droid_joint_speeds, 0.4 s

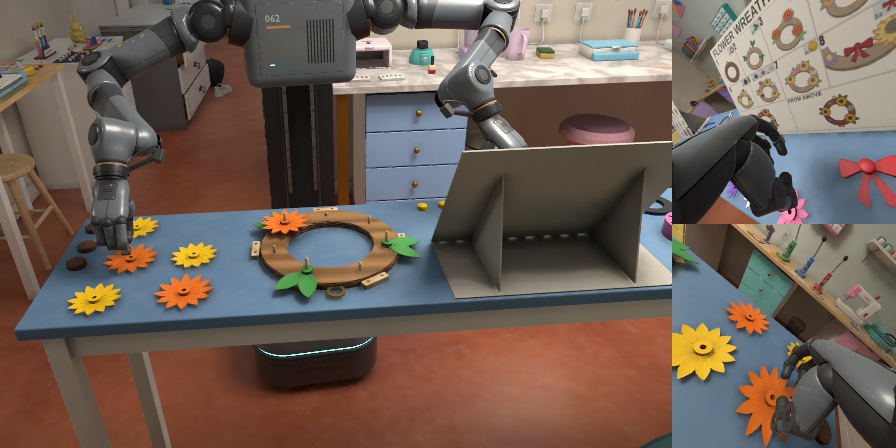R joints 6 70 -23 107 42 -49 41, 566 -408 33, 1 0 -100, 100 -7 1, 12, tips 17 26 108, 26 66 109, 6 44 75, -13 40 66. L joints 22 90 -46 125 36 -68 94, 524 378 87, 0 0 -100, -82 -58 0, 12, tips 17 -26 107, 26 -66 109, 6 -43 75, -13 -41 67. Torso joints 611. Base. Camera 1541 -133 603, -86 13 -49, 16 99 -2

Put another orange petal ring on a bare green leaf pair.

[-0.01, -0.08, -0.06, -0.08, -0.09, 0.06, 0.00, 0.87, 0.000, 0.000, 0.000, 0.000, 0.000, 0.000, 0.000, 0.000, 0.000, 0.000, 0.000, 0.000, 0.00, 0.00, 0.00, 0.00, 0.00, 0.00, 0.00, 0.87, 0.000, 0.000, 0.000, 0.000, 0.000, 0.000, 0.000, 0.000, 0.000, 0.000, 0.000, 0.000, 0.000, 0.000, 0.000, 0.000]
